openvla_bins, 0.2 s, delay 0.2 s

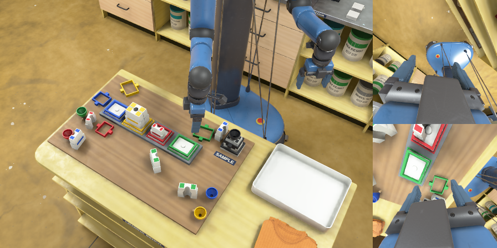R 28 -14 1355, -7 60 80, -9 -80 60, 78. L 502 -160 1472, 1 60 80, -100 7 -4, 94. Base. Camera 1188, 0 -60 -80

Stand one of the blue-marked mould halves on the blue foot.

152 129 133 129 151 160 213 128 128 128 128 128 128 255 128 128 128
